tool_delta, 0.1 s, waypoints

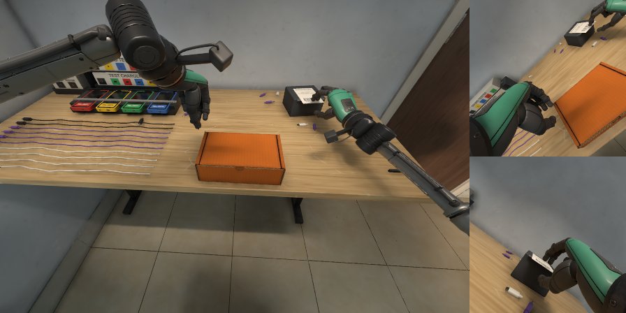R 278 315 558, -20 58 79, -13 -82 56, 30, tips 15 24 124, 23 69 125, 6 69 125, -10 40 66, -22 39 60. L -82 245 369, 1 100 3, -20 3 -98, 19, tips 15 -30 124, 21 -64 125, 4 -64 125, -13 -64 122, -28 -67 109. Base. Head 0 31. Camera 1195, 0 71 71, 100 0 0

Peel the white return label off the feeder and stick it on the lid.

R497509514501499500493t500503500i500497500m500496500r500500500l500500501 L500500500500500500499t500500500i500500500m500499500r500500500l500500500 B500500500 E501502
